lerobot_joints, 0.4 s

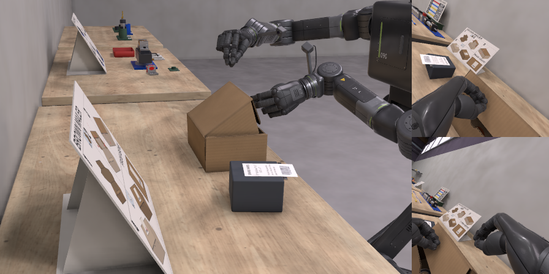R joints 78 45 -75 103 51 -17 40, 567 -32 248, 40 60 -70, 57 43 70, 0, tips 15 42 124, 24 51 125, 6 51 126, -10 41 61, -21 40 55. L joints 47 32 -62 121 -12 -84 145, 538 85 155, 75 -53 -39, -58 -81 0, 0, tips 15 -41 124, 24 -49 125, 6 -49 124, -10 -41 60, -21 -40 55. Torso joints 303. Base. Camera 979 1391 495, -22 -93 -31, -97 23 1
{"right_j1.pos": 77.6, "right_j2.pos": 45.4, "right_j3.pos": -75.3, "right_j4.pos": 103.4, "right_j5.pos": 51.4, "right_j6.pos": -16.5, "right_j7.pos": 39.8, "right_grip.pos": 0, "right_thumb_x.pos": 15.0, "right_thumb_y.pos": 41.9, "right_thumb_z.pos": 124.5, "right_index_x.pos": 23.6, "right_index_y.pos": 50.8, "right_index_z.pos": 125.5, "right_middle_x.pos": 6.4, "right_middle_y.pos": 50.7, "right_middle_z.pos": 125.5, "right_ring_x.pos": -9.8, "right_ring_y.pos": 41.1, "right_ring_z.pos": 61.5, "right_little_x.pos": -21.2, "right_little_y.pos": 40.2, "right_little_z.pos": 55.4, "left_j1.pos": 46.9, "left_j2.pos": 32.1, "left_j3.pos": -62.1, "left_j4.pos": 120.5, "left_j5.pos": -11.8, "left_j6.pos": -84.2, "left_j7.pos": 145.0, "left_grip.pos": 0, "left_thumb_x.pos": 14.9, "left_thumb_y.pos": -41.1, "left_thumb_z.pos": 124.3, "left_index_x.pos": 23.7, "left_index_y.pos": -49.4, "left_index_z.pos": 124.8, "left_middle_x.pos": 5.9, "left_middle_y.pos": -49.3, "left_middle_z.pos": 124.3, "left_ring_x.pos": -10.3, "left_ring_y.pos": -41.1, "left_ring_z.pos": 60.5, "left_little_x.pos": -21.3, "left_little_y.pos": -40.2, "left_little_z.pos": 54.7, "t1.pos": 302.8, "forward.pos": 0.0, "left.pos": 0.0, "turn_left.pos": 0.0}

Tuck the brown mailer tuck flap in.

{"right_j1.pos": 84.5, "right_j2.pos": 36.3, "right_j3.pos": -78.0, "right_j4.pos": 94.2, "right_j5.pos": 63.8, "right_j6.pos": -29.6, "right_j7.pos": 43.4, "right_grip.pos": 0, "right_thumb_x.pos": 15.2, "right_thumb_y.pos": 45.9, "right_thumb_z.pos": 123.3, "right_index_x.pos": 23.1, "right_index_y.pos": 48.0, "right_index_z.pos": 124.7, "right_middle_x.pos": 6.2, "right_middle_y.pos": 48.7, "right_middle_z.pos": 124.5, "right_ring_x.pos": -9.9, "right_ring_y.pos": 40.4, "right_ring_z.pos": 61.9, "right_little_x.pos": -20.9, "right_little_y.pos": 40.2, "right_little_z.pos": 55.4, "left_j1.pos": 47.0, "left_j2.pos": 32.0, "left_j3.pos": -62.1, "left_j4.pos": 120.2, "left_j5.pos": -11.5, "left_j6.pos": -84.0, "left_j7.pos": 144.9, "left_grip.pos": 0, "left_thumb_x.pos": 15.9, "left_thumb_y.pos": -44.7, "left_thumb_z.pos": 123.0, "left_index_x.pos": 22.6, "left_index_y.pos": -47.9, "left_index_z.pos": 125.0, "left_middle_x.pos": 5.9, "left_middle_y.pos": -48.3, "left_middle_z.pos": 124.4, "left_ring_x.pos": -10.5, "left_ring_y.pos": -41.4, "left_ring_z.pos": 60.5, "left_little_x.pos": -20.8, "left_little_y.pos": -39.7, "left_little_z.pos": 54.9, "t1.pos": 302.5, "forward.pos": 0.0, "left.pos": -0.1, "turn_left.pos": 0.0}
